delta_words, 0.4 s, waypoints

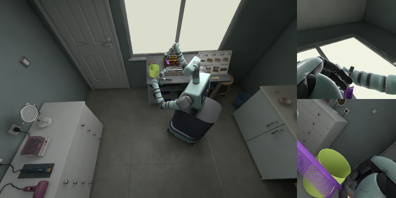R 180 1035 1319, -14 98 -17, -98 -16 -12, 0, tips 15 30 91, 16 43 92, 5 38 53. L 175 1058 1124, 63 30 71, -24 95 -19, 30, tips 12 -18 104, 18 -61 106, 3 -60 105. Base. Camera 1996, -3 82 57, 100 4 0

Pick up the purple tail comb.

R left 17 down 11 near 54 tipaway 2 ccw 12 open 1t500504498i500497498m500499503 L right 0 open 1t500500500m500500500 B500500500
